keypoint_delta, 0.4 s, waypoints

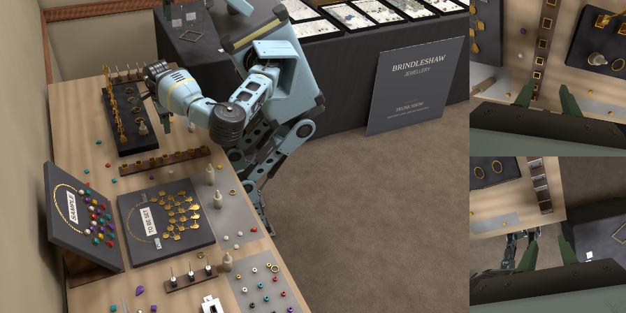R -276 755 1686, -1 100 -1, -36 1 93, 40. L -227 889 1104, 2 100 1, -37 0 93, 48. Base. Camera 1033, 1 68 73, 100 -2 0

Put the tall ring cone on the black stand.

R500500500 L619491399498499501498499501 B500500500
